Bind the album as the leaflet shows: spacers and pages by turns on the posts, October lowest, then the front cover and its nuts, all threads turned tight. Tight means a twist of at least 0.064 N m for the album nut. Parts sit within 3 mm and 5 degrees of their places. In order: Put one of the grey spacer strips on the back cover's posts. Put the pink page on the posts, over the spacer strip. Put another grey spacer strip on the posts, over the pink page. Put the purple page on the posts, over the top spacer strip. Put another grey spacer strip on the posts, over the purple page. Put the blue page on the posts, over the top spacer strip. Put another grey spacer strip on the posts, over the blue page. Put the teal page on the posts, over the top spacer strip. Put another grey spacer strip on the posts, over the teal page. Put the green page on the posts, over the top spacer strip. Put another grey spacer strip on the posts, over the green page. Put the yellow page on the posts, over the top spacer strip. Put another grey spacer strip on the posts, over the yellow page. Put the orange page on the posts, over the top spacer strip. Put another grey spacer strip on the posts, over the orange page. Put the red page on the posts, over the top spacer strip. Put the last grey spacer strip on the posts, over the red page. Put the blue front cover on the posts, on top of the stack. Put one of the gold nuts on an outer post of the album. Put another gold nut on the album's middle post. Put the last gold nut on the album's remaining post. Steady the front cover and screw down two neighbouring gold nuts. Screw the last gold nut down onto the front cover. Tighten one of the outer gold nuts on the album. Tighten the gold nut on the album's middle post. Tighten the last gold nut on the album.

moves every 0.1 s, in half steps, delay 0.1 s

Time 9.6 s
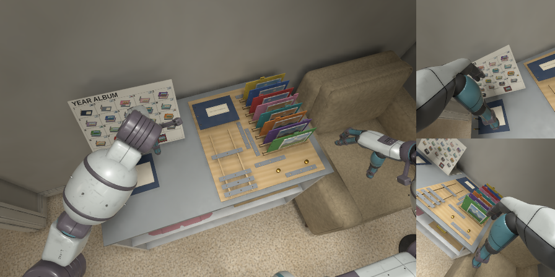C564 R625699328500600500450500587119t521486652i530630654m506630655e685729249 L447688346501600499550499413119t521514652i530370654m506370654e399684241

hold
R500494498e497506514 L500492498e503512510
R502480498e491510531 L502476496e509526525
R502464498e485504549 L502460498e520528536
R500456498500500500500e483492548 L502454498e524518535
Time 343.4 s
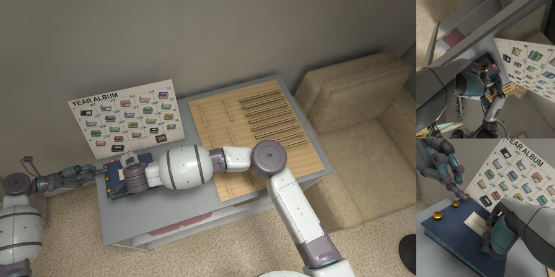C564 R421756337498600502455497590008t524539629i526580631m509554584e548700327 L386733329593482531483402495000t544404617i540365649m508450580e374712205

L547506511i500499500
L561508524i499501501
L556508527i498501501
L526508533i498501501e503496522
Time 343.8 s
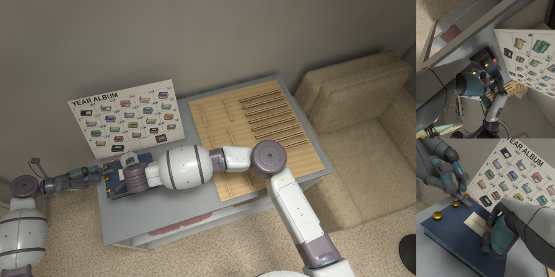C564 R420756337498600502456497590008t524538629i526580631m509554584e548700327 L395733329594482531483402494000t544404617i544362648m508450580e373712201

L495506537i497502501
L476506525
L465508509i502500500
L459508502i504499499
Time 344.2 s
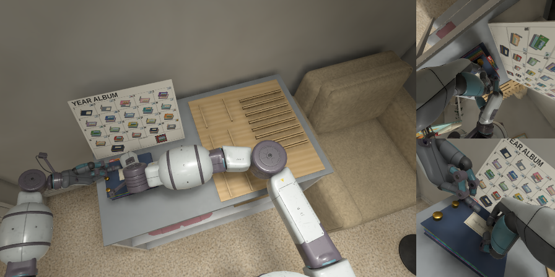C564 R421756337498600502456497590008t524539629i526580631m509554584e548699327 L398733334593482531483402496000t544404617i536365650m508450580e374712205

L460510500i504498499
L460512500
L458512499i506496498
L458510499i506495498
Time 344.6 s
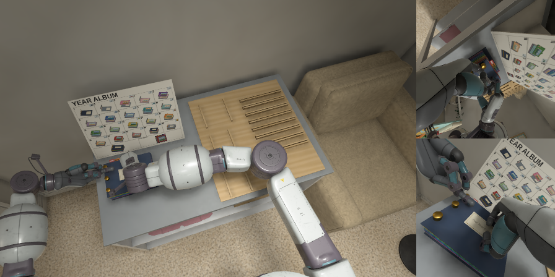C564 R421756337498600502455497590008t524539629i526580631m509554584e548699327 L392733332593482531483402496000t544404617i536367651m508450580e374712206

L461510496i507495497
L478508485i507497498
L492508476i508496498
L499506480i505498499
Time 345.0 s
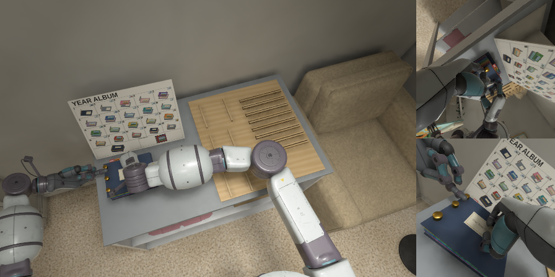C564 R421756337498600502455497590008t524539629i527580631m509554584e548699327 L386733329593482531483402495000t544404617i540364649m508450580e374713205

Li500500501
Li497501501
Li496502501
L500508506
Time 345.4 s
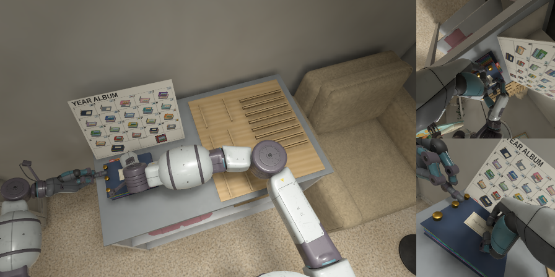C564 R421756337498600502456497590008t524539629i527580631m509554584e548699327 L387733326593482531483402494000t544404617i543362649m508450580e373713201

L521508512i498501500e499492497
L546506519498502499500
L559504524
L556506527500500500500
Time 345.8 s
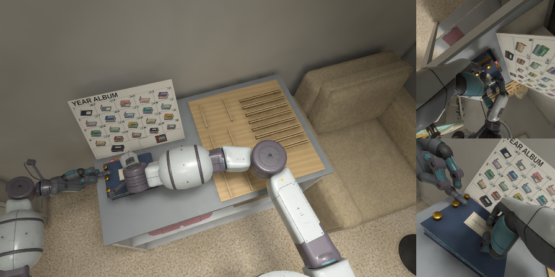C564 R421756337498600502456497590008t524539629i526580631m509554584e548700327 L392733328594482530483402494000t544404617i540364649m508450580e373712201

L528508534
L497508537
L474508525
L466508507
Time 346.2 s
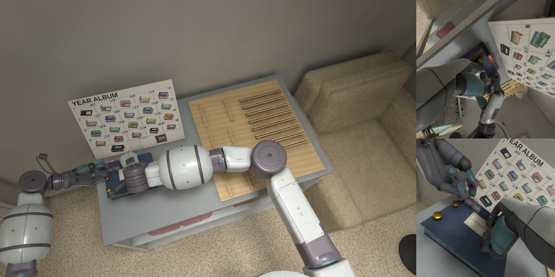C564 R421756337498600502456497590008t524539629i526580631m509554584e548699327 L399733333594482530483402494000t544404617i538364650m508450580e374713205

L460508500
L460510500i504498499
L458510498i505497499e500494506
L458510498i506496499
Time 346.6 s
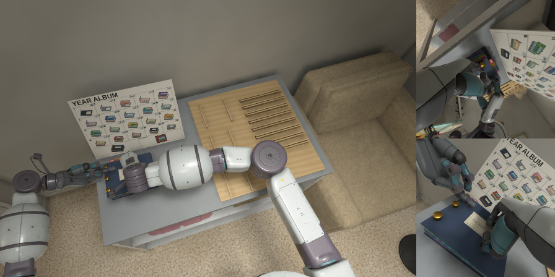C564 R421756337498600502456497590008t524539629i526580631m509554584e548700327 L393733332593482531483402495000t544404617i536367650m508450580e374713206

L458510498i506495498
L461512496i507496498
L478510485i507496498
L492510476i507494498
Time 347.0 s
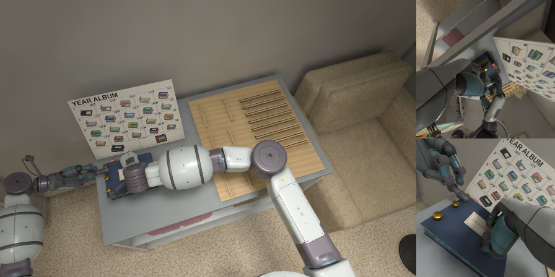C564 R421756337498600502455497590008t524539629i526580631m509554584e548699327 L387733330594482530483402495000t544404617i538366651m508450580e374712206

L498508482
L496506494i499500500
L497508503i498501500
Li496502500
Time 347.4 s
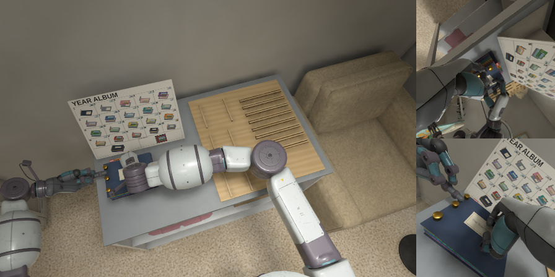C564 R421756337498600502456497590008t524539629i526580631m509554584e548699327 L386733326594482530483402494000t544404617i544361649m508450580e373712202

hold
L496502505
L494490504i499500501
L492476505
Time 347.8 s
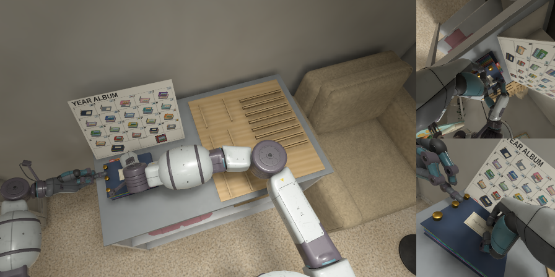C564 R421756337498600502456497590008t524539629i527580631m509554584e548699327 L386733326594482530483402494000t544404617i541364649m508450580e373712201

L480466503
L471466502i500501500
L470472502
L473482503e500486511
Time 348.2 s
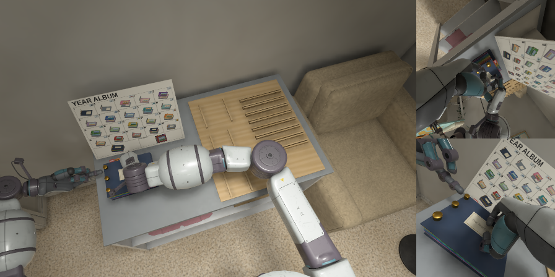C564 R421756337498600502455497590008t524539629i527580631m509554584e548699327 L383726325594483530484402494000t544404617i540364650m508450580e373711202

L480490503
L484494503
hold
hold
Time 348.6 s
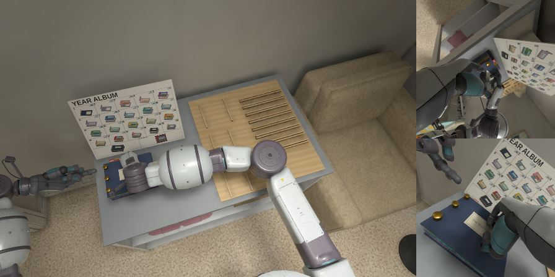C564 R421756337498600502455497590008t524539629i527580631m509554584e548699327 L380721325594483530484402494000t544404617i540364650m508450580e373709204

hold
Lt500503503i499500500
L494506506t498521521i494501502m500500503
Lt491550536i487504503m500499506
L496506505498500499500t484584533i485506503m501497511
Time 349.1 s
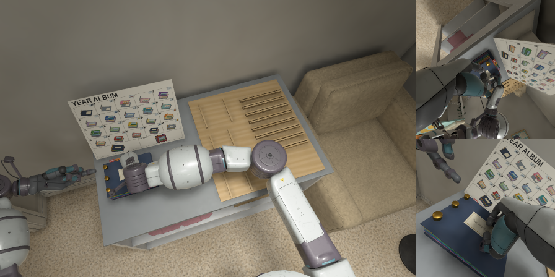C564 R421756337498600502455497590008t524539629i527580631m509554584e548699327 L379721325594482530483402494000t544409623i538363650m508450581e373709204

Lt483579517i489506502
Lt486555501i494504501m500497506
Lt491531494i497501500m500498503
hold
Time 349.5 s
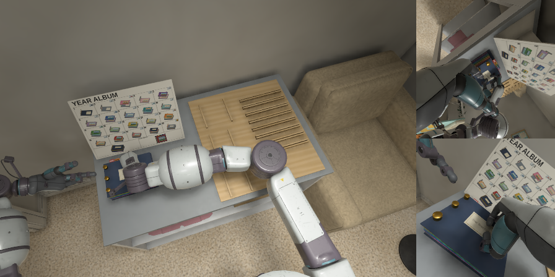C564 R421756337498600502455497590008t524539629i527580631m509554584e548699327 L379721325594483530483402495069t526498656i523370653m509447591e373708204

Lt498504499
L495508507501504503500t499495500i500504501
L497510509506506506500t500490501i500507502
L497514514510510512500t500489500i500509501
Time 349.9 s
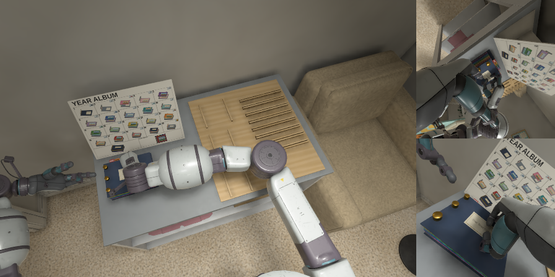C564 R421756337498600502456497590008t524539629i526580631m509554584e548699327 L379721325594483529484401494081t521510653i521372653m509446593e373708204

L499516515515516518500t500490500i500510501
L500516517518520521500t500489500i500510500
L500518517518522521500t500489500i500510500
L499520519519522524500t501490497i500510500
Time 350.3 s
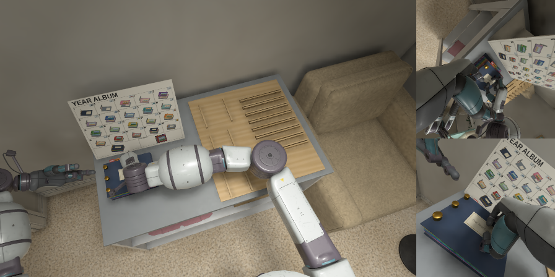C564 R421756337498600502455497590008t524539629i527580631m509554584e548699327 L380723326598493518495401485060t521496653i522384655m509446593e374708209

L500518517519522524500t501490490i500510496
L500518517519522524500t502489483i501511491
L500518517519522524500t502492483i502510485
L500516517519520524500t501493490i502509485
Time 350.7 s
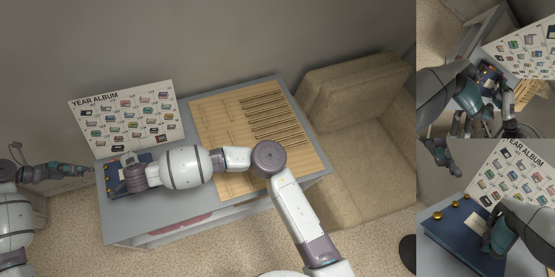C564 R421756337498600502455497590008t524539629i527580631m509554584e548699327 L381727328600509501509405470038t523481644i522399650m509446593e376707216

L502516518519520524500t500493496i502508490e503488514
L503518516519522524500i502509496e504484508
L503518516519522524500t500494499i501509499e503490510
L503518516519522524500t501494500i501505500e502498505
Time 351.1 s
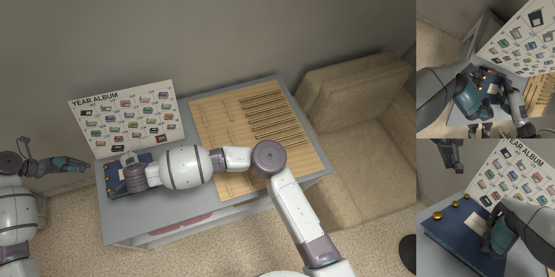C564 R420756337498600502455497590008t524539629i527580631m509554584e548699327 L382730330595527488519413454023t524472633i525411635m509446593e377705219

L503516516522522523500t500502500i500503500e501494498
L503518514519522524500t501501500i501504499m500500498
L503516514519522524500t500501500i500501500m499500500
L503518514519520524500t500497500m500500501
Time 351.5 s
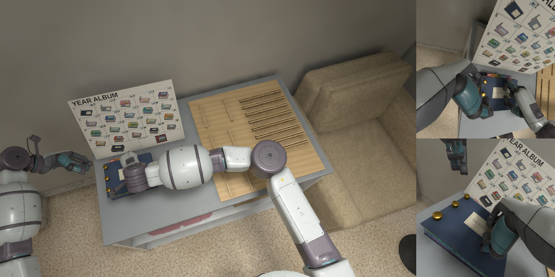C564 R420756337498600502455497590008t524539629i527580631m509554584e548699327 L383733331586546478525425438018t524470633i526418635m509446593e377704220

L503518514519520524500t500499500i500500499m500500501
L503518514520522522500t500497499i500503499m500500497
L503518514522522523500t500498500i500499500m500500499
L504518512521522525500m500500501
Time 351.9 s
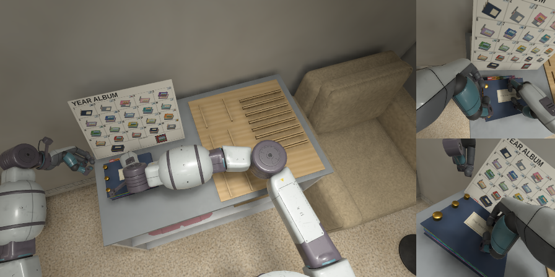C564 R421756337498600502455497590008t524539629i527580631m509554584e548699327 L384736333572564474526440424015t524468633i526419634m508446592e377703219

L504516512519520524500
L504518512520520522500
L504520512520522522500
L505520510519522524500
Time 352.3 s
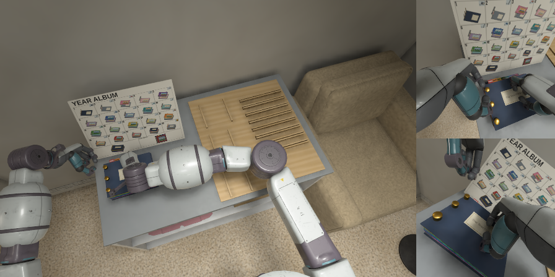C564 R421756337498600502455497590008t524539629i527580631m509554584e548699327 L385739335555580475522457412014t524466633i526417635m508446593e376704216

L505520510519522524500e495496479
L505520510520522522500
L505518510522522523500
L505520510521520525500
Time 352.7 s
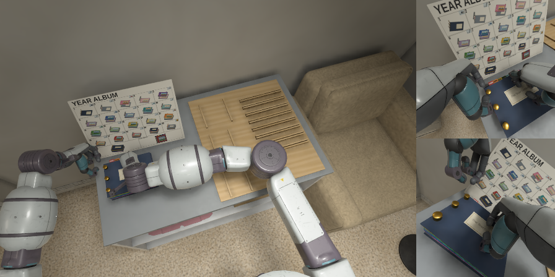C564 R421756337498600502455497590008t524539629i527580631m509554584e548700327 L386742336536591480513474404014t524466633i526417635m508446593e375704212

L505520510519520524500
L507520511518522521500
L505520508518522521500
L502520507517518519500
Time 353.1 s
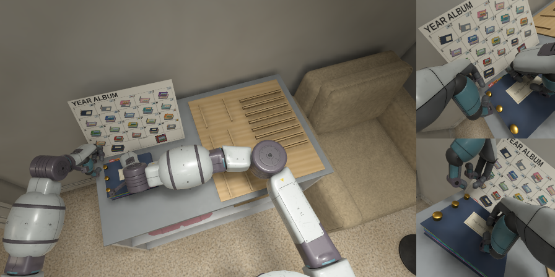C564 R421756337498600502455497590008t524539629i527580631m509554584e548699327 L387746338516598490500489401014t524466633i526417635m508446593e374706207

L502518507514514514500
L500516506509510510500
L498512506506506506500
L498510506503504503500
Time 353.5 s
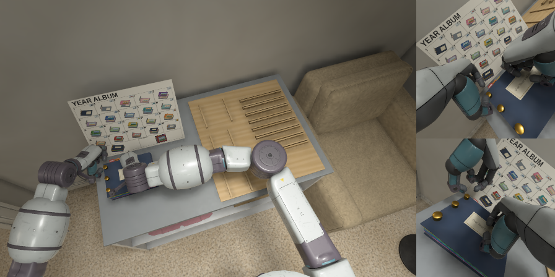C564 R421756337498600502455497590008t524539629i527580631m509554584e548699327 L387748339503600499490499401014t524466633i526417635m508446593e373707203

hold
hold
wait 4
L496518505
L496528505
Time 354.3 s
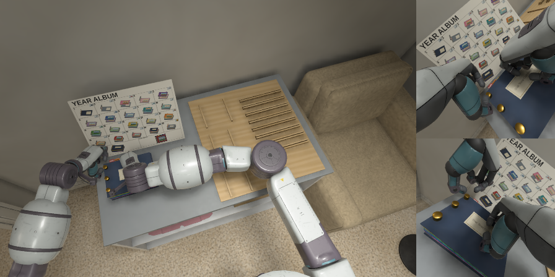C564 R421756337498600502455497590008t524539629i527580631m509554584e548699327 L388748339502600500488501401014t524466633i526417635m508446593e373707202

L496532505
L496530505
L497526503
L497522503
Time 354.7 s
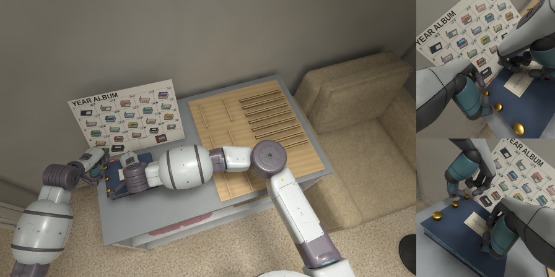C564 R421756337498600502455497590008t524539629i527580631m509554584e548699327 L388753339502600500488501401014t524466633i526417635m508446593e373709202

Le500494500
L498510506
hold
L496508505
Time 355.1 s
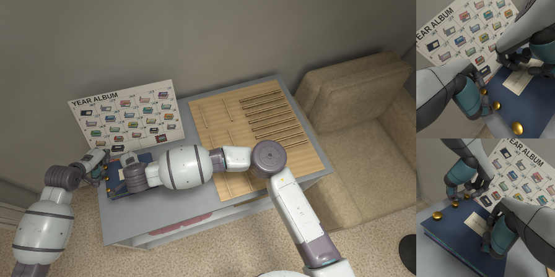C564 R421756337498600502455497590008t524539629i527580631m509554584e548699327 L388755339502600500488501401014t524466633i526417635m508446593e373708202

Lt500499500i500501500
Lt500495500i501504500
hold
Li500504500
Li500504501
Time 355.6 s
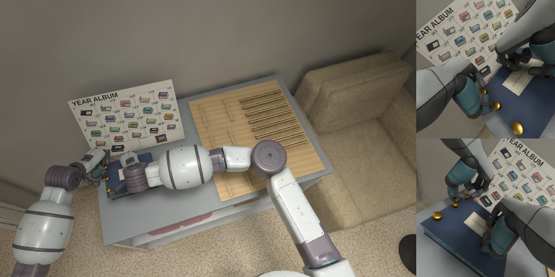C564 R421756337498600502455497590008t524539629i527580631m509554584e548699327 L388755339502600500488501401008t524462633i527421635m508446593e373708202

Li500504501
Lt500499500i501505500
Lt500497500i501506500
Lt500501499i500501499
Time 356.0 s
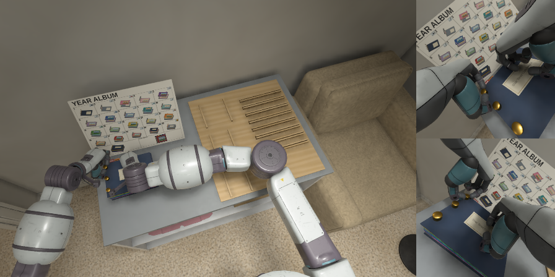C564 R421756337498600502456497590008t524539629i527580631m509554584e548699327 L388755339502600500488501401005t524461633i527425636m508446593e373708202

Lt500495498i500505497m500500498
Lt501489495i502510494m500501496
Lt502486493i503514492
Lm500500496
L496506505500506500500t501486494i502515492m500500496
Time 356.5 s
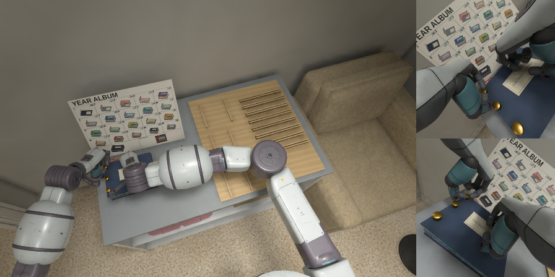C564 R421756337498600502455497590008t524539629i527580631m509554584e548699327 L388755339502600500488501401002t525459632i527426635m508446589e373708202

L498506506500514500500m500500496
L496506505498522499500m500500496
L498508506498526499500i503515492m500500496
L498508506498528499500
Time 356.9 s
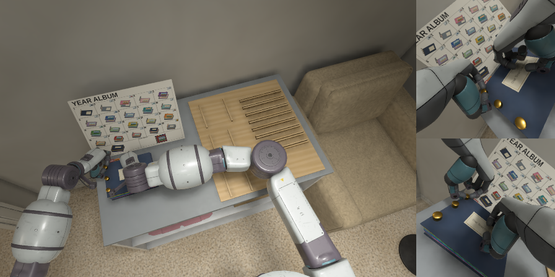C564 R421756337498600502456497590008t524539629i527580631m509554584e548699327 L388755339501600501477501403002t525458632i527427635m508446584e373709203

L496508505498528499500m500500496
L498508506498530499500
L498508506500530500500
L498508506501528498500m500498499
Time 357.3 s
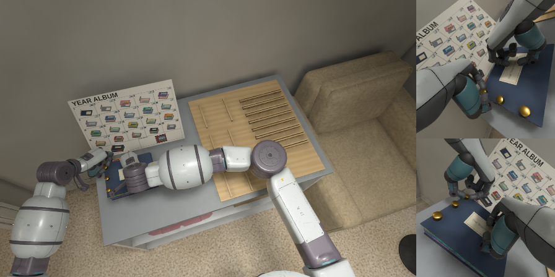C564 R421756337498600502456497590008t524539629i527580631m509554584e548699327 L388755339501600501456501410002t525459633i527427635m508446580e374710206

L498508506498528499500
L497508508498530499500e506498525
L497510508498530499500
L497510508498530499500
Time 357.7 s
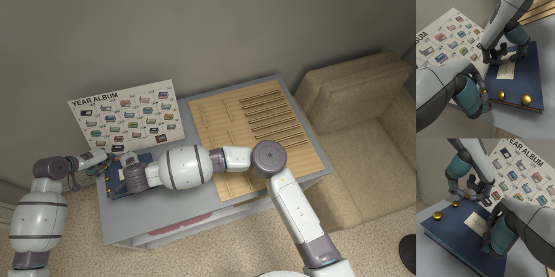C564 R421756337498600502456497590008t524539629i527580631m509554584e548699327 L388755339502600501438502421003t526459633i527427635m508444579e375711210

L497510508498528499500
L497510508498524499500
L497510508498520499500
L497510508498514499500
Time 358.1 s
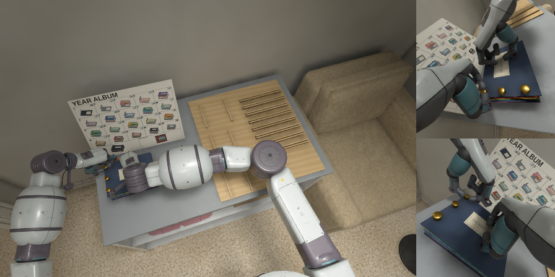C564 R421756337498600502456497590008t524539629i527580631m509554584e548699327 L388755339502600501424502435003t526459633i527427635m508444579e376712216

L497510508498510499500
hold
hold
L496508505
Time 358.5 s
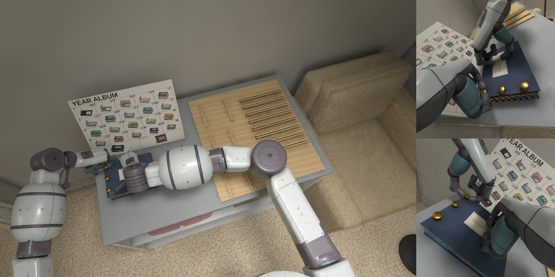C564 R421756337498600502456497590008t524539629i527580631m509554584e548699327 L388755339502600500421502439003t527459633i527427636m508444579e377712218

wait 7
Lt498487494
Lt499494497i501507496
Lt500501500i500501500
Li500499500
Lt500501500
Lt500501500i500498500
Lt500502500i500498500
L496506505t499506500i499494500m500500501
Lt498509502i499492500m500501506
